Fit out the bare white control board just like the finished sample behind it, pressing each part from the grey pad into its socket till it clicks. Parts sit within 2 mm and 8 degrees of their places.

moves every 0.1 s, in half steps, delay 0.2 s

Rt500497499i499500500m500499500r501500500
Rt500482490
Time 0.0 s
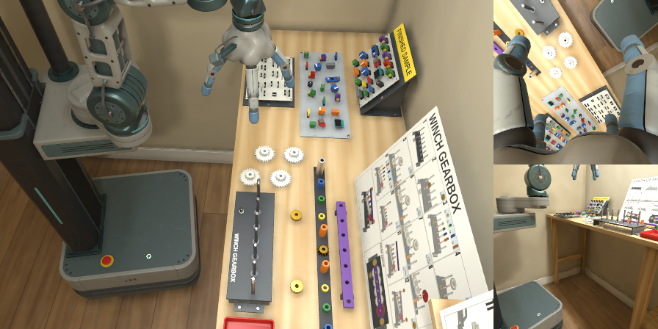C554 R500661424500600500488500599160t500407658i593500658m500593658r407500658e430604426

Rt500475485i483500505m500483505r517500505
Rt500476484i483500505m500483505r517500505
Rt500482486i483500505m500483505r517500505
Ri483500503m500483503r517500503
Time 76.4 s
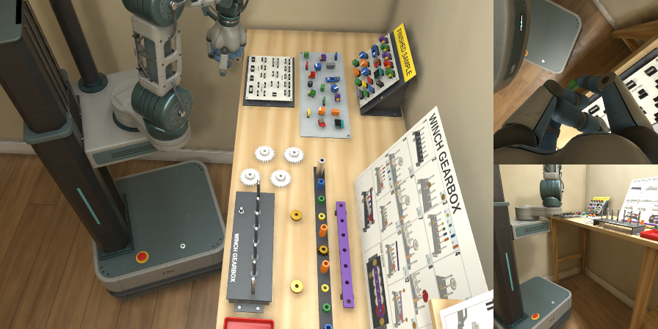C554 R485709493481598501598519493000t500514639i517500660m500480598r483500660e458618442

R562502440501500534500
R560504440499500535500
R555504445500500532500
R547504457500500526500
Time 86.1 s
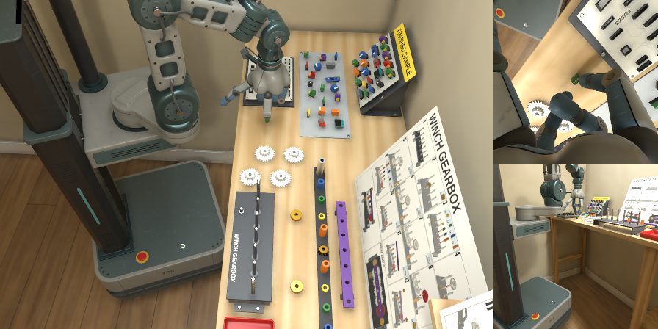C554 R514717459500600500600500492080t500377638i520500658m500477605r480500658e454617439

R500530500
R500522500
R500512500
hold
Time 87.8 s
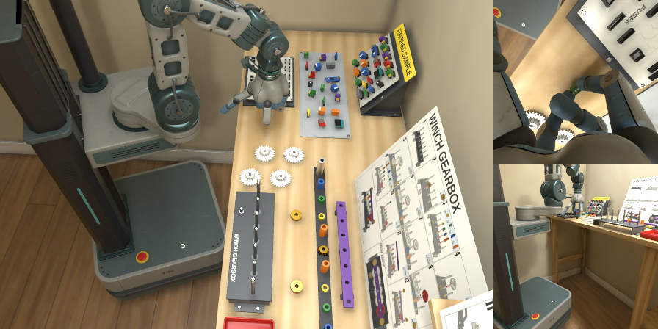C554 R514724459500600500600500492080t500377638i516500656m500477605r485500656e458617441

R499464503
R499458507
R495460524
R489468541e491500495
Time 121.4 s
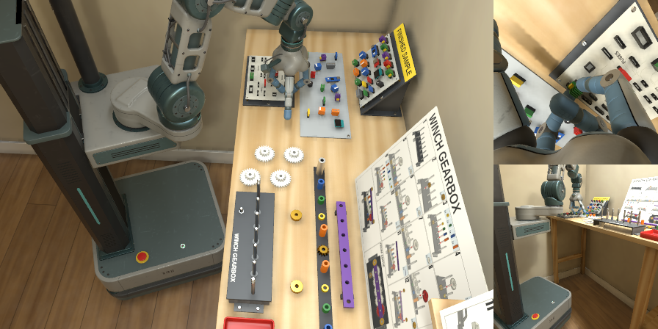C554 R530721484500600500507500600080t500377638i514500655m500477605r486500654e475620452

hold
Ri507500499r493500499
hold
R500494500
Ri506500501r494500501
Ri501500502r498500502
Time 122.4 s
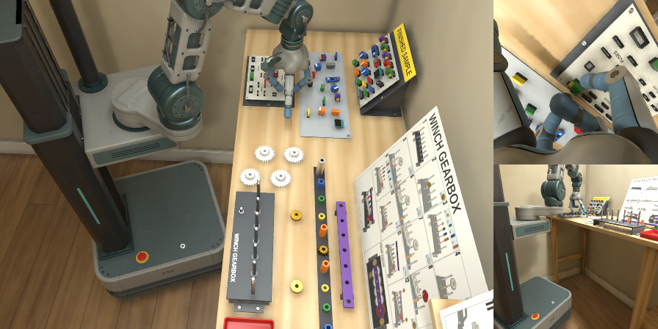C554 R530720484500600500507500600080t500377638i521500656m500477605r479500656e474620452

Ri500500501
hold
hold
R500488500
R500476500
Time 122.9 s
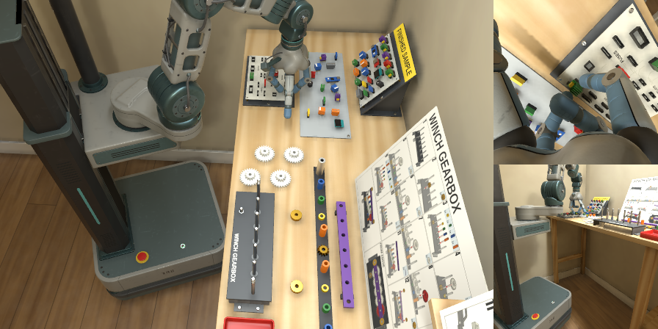C554 R530720484500600500507500600080t500377638i520500658m500477605r480500657e474620452

R502468499
R508466499
R533478497
R560492494
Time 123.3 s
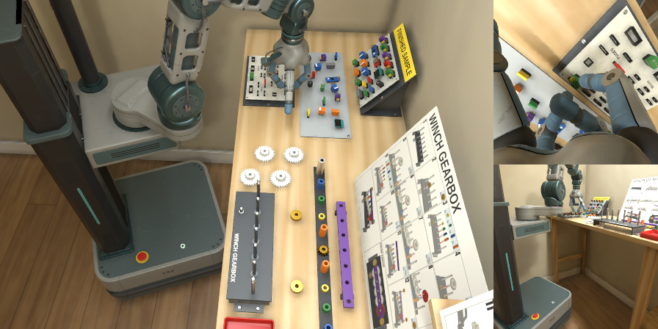C554 R530713484500600500507500600080t500377638i520500658m500477605r480500657e473619451

R589500491500498500500
R606500488499498498500
R612502488
R606504488
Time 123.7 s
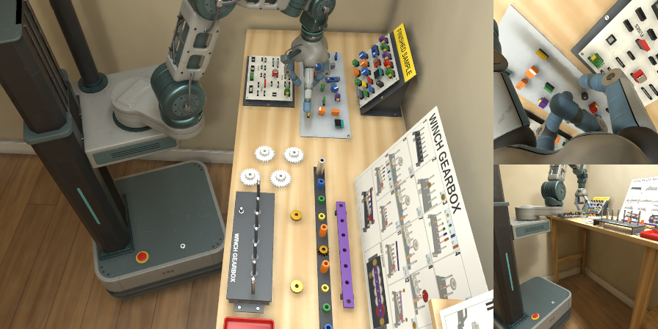C554 R548712482500600500506500600080t500377638i520500658m500477605r480500657e485624455

R582508490500500496500
R556512494
R527508497
R509502501
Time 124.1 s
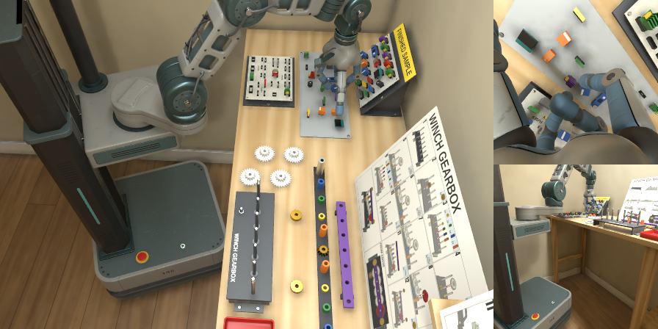C554 R566714480501600500506500600080t500377638i520500658m500477605r480500657e499631459

hold
hold
R500512500
R500522500500498500500
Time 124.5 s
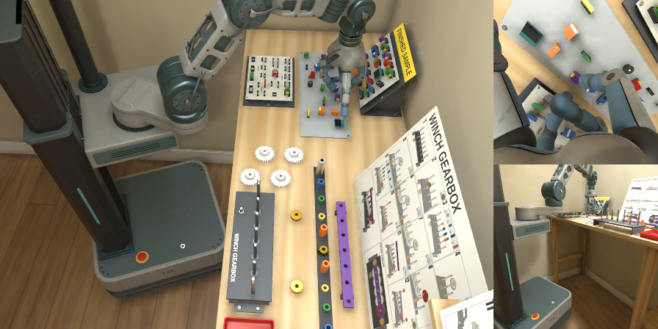C554 R567714480502600500506500600080t500377638i520500658m500477605r480500657e499631459

R501530502
R501530502
R500526500
R498518501
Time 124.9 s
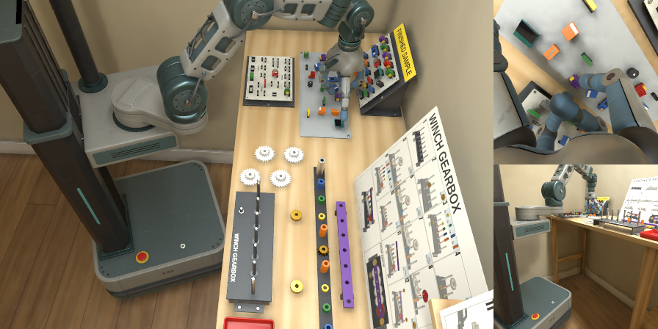C554 R567720480502600500505500600080t500377638i520500658m500477605r480500657e500633460

R500508500
R500502500
hold
hold
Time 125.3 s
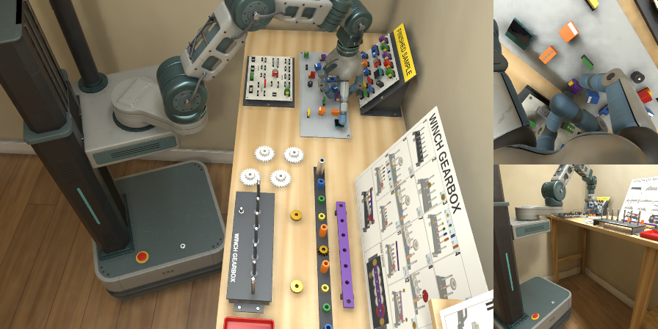C554 R567722480502600500505500600080t500377638i520500658m500477605r480500657e501633460

Ri493500500r507500500
Ri485500493r515500493
Ri485500492r515500492
Ri485500492r515500492
Ri485500492r515500492
hold
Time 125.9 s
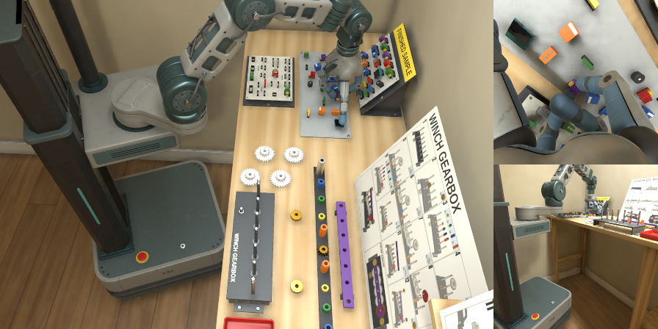C554 R567722480502600500505500600080t500377638i514500656m500477605r486500656e501633460

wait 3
R500488500
R500476500
R498464501
R494460502
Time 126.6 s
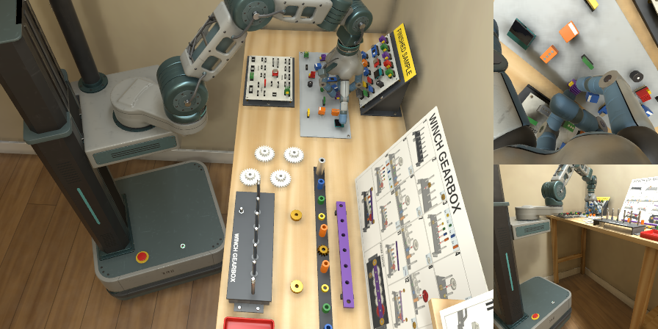C554 R567720480502600500505500600080t500377638i514500656m500477605r487500656e500633460

R479464513
R460474523
R443484535
R431490542501502502500
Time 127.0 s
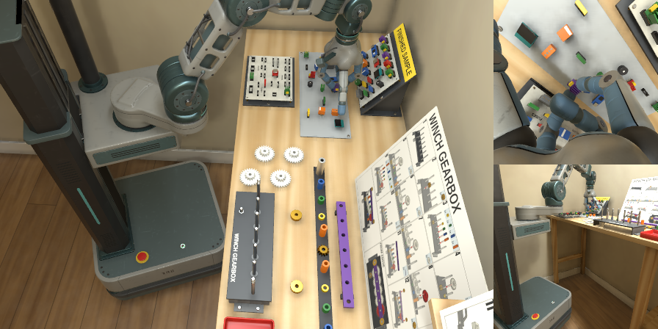C554 R563712483502600500505500600080t500377638i514500656m500477605r487500656e495629460

R420496548
R416498552
R417500550499500503500
R423502545500500504500e465490499
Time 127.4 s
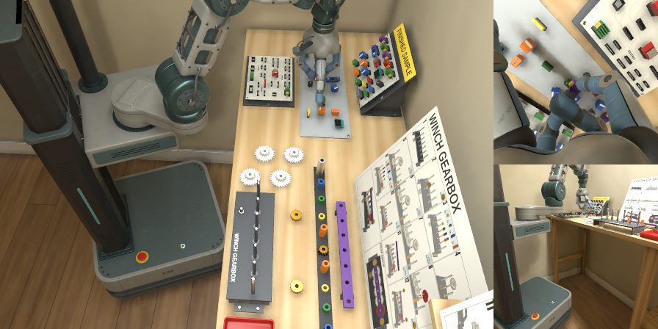C554 R546711493502600500506500600080t500377638i514500656m500477605r487500656e484623461

R437504537
R452506526
R473514518
R490522508
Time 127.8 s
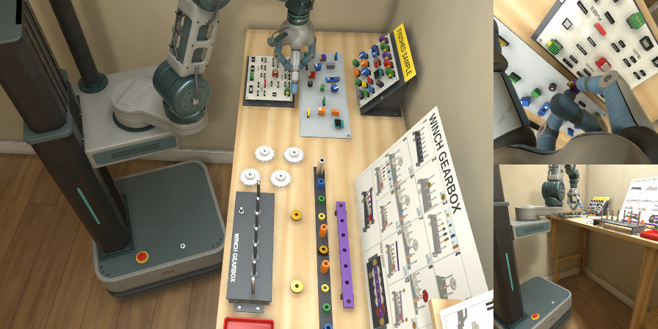C554 R532712501501600500506500600080t500377638i514500656m500477605r487500656e478621461

R498522501
R500518500
R500510500500502500500
R502504499
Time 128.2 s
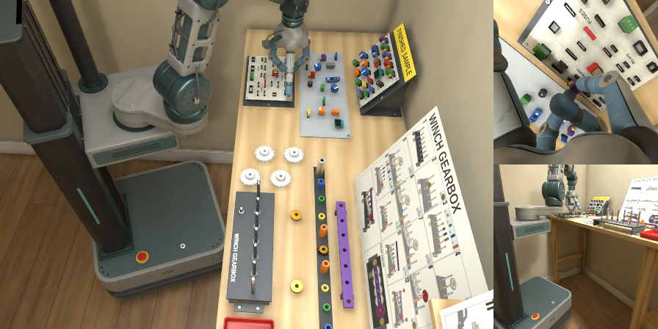C554 R531716502500600500506500600080t500377638i514500656m500477605r487500656e479621462

hold
hold
R500504500
R500508500
R500510500
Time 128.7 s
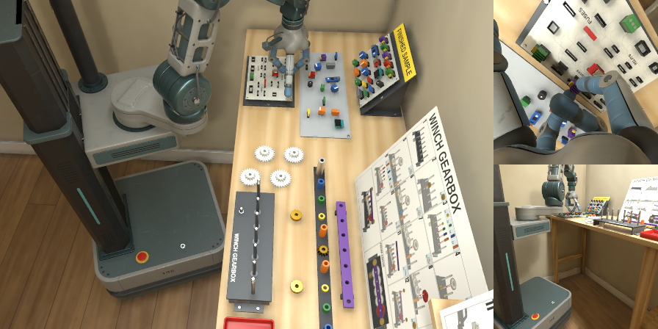C554 R531717502500600500507500600080t500377638i514500656m500477605r487500656e479622462

R500512500
R500514500
R500514500
R499518498
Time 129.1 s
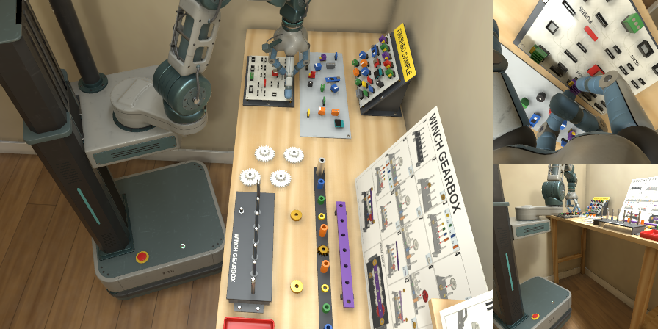C554 R531719502500600500507500600080t500377638i514500656m500477605r487500656e480622463

R499522498
hold
R499512498
R499502498
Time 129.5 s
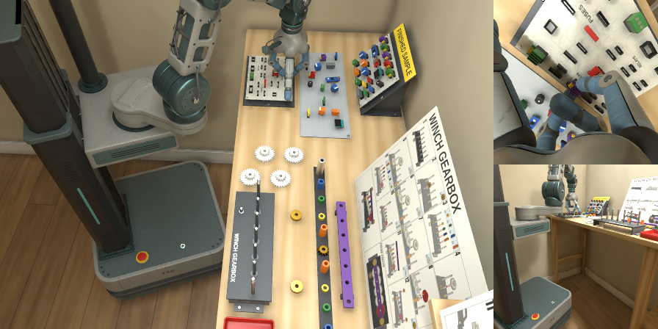C554 R531721502500600500507500600080t500377638i514500656m500477605r487500655e480622463

R499492498
R500492500
hold
hold
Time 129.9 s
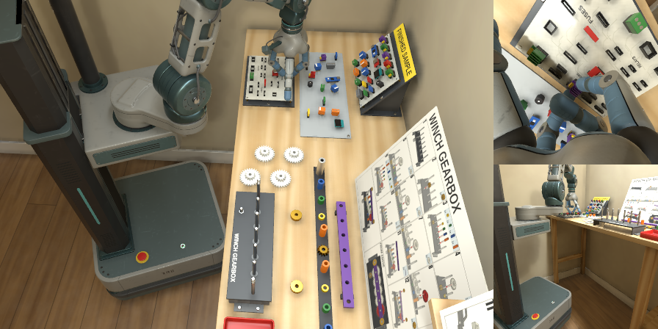C554 R531720502500600500507500600080t500377638i514500656m500477605r486500656e480622463

Ri507500500r493500500
hold
hold
Ri507500500r493500500
Ri504500501r496500501
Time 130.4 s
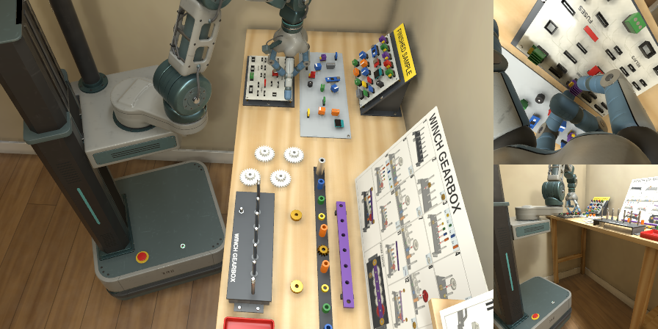C554 R531719502500600500507500600080t500377638i519500656m500477605r482500656e479622463

Ri501500501r498500501
hold
Rr501500501
hold
hold
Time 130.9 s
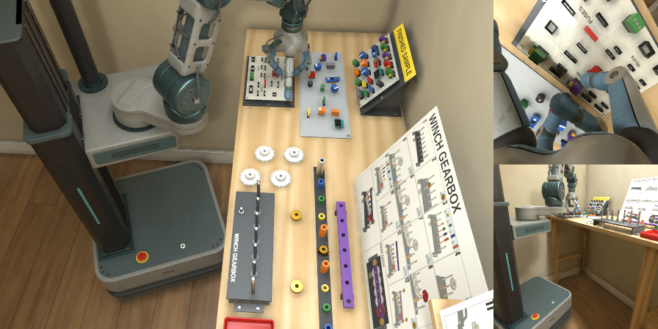C554 R531719502500600500507500600080t500377638i522500657m500477605r477500657e479622463

R500490500
R500480500
R500470500
R504468498500502500500
R518476492500514500500
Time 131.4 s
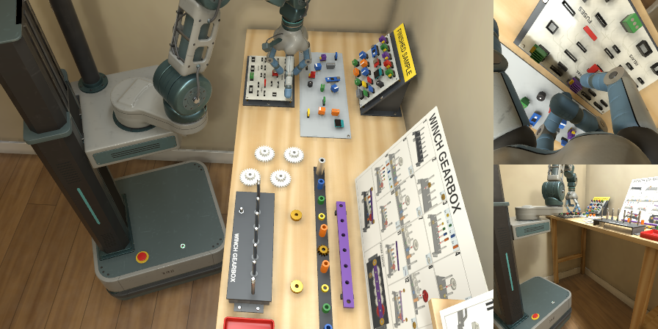C554 R531717502500600500507500600080t500377638i522500657m500477605r478500657e478621462

R537488485500530500500
R560496477500548500500
R579500471500564500500
R592502466500574500500
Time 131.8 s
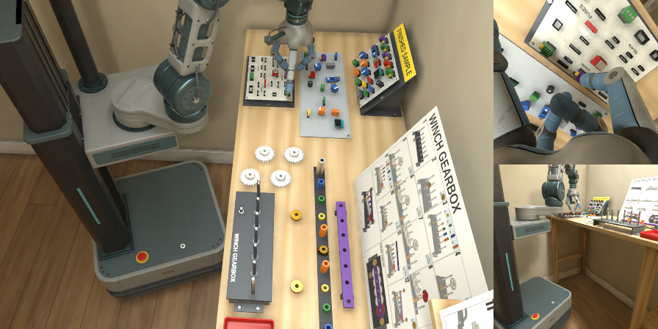C554 R536712500500600500523500597080t500377638i522500657m500477605r478500657e481622462

R596502464500578500500
R588502466500572500500
R575504471499560498500
R552506480499542498500
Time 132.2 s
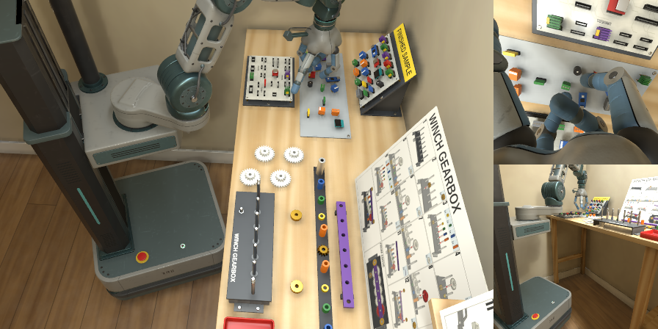C554 R556712492499600500571501571080t500377638i522500657m500477605r478500657e495628465

R530510488501524497500
R513506495501510497500
hold
hold
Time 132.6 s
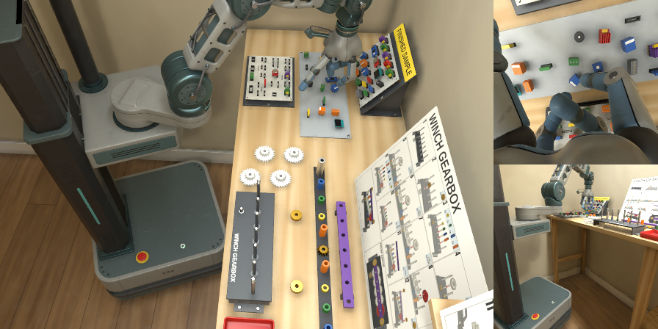C554 R566714488499600500587500549080t500377638i522500657m500477605r478500657e500631466

R498500501
R498502501
R498510501500498500500
R498520501500496500500
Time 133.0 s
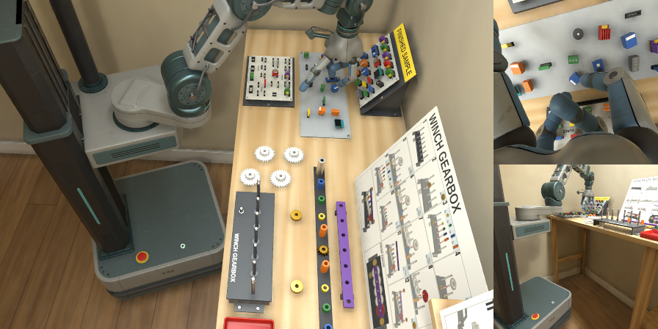C554 R566714488500600500587500548080t500377638i522500657m500477605r478500657e500631466

R499530498e507510495
R500532500500498500500e507512495
R500526500
R501518502
